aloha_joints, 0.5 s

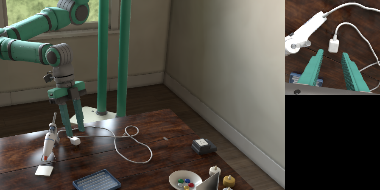R joints 22 82 -82 100 -101 82 -169, 634 318 982, 13 28 -95, -91 40 -1, 42. Camera 1737 920 1758, -85 -28 -45, -34 94 6
[0.379, 1.428, -1.429, 1.750, -1.758, 1.425, -2.948, 0.33]

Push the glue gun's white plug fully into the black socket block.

[0.382, 1.377, -1.466, 1.745, -1.809, 1.394, -2.965, 0.30]
